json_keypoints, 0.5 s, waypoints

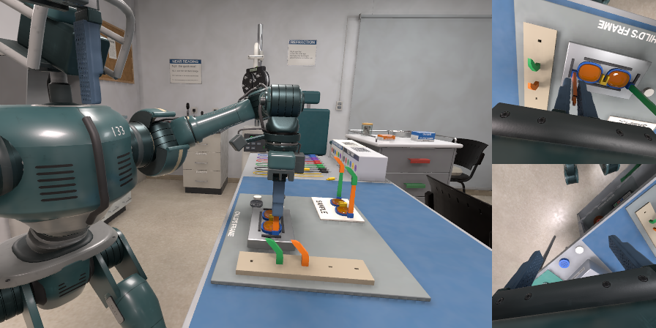R 378 -176 304, 0 0 -100, 0 100 0, 110. L 427 206 91, 0 0 -100, -49 87 0, 12. Base. Camera 662 -257 300, -55 81 -23, 82 57 3
{"right": {"points": [377.7, -175.5, 424.3, 377.8, -240.5, 304.3, 377.7, -110.5, 304.3]}, "left": {"points": [427.6, 205.9, 210.9, 419.5, 219.7, 90.9, 435.1, 191.8, 90.9]}, "base": [0.0, 0.0, 0.000]}

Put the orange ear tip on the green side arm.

{"right": {"points": [377.7, -175.5, 424.1, 377.8, -240.5, 304.1, 377.7, -110.5, 304.1]}, "left": {"points": [427.3, 206.0, 226.3, 416.9, 224.2, 106.3, 437.6, 187.4, 106.3]}}
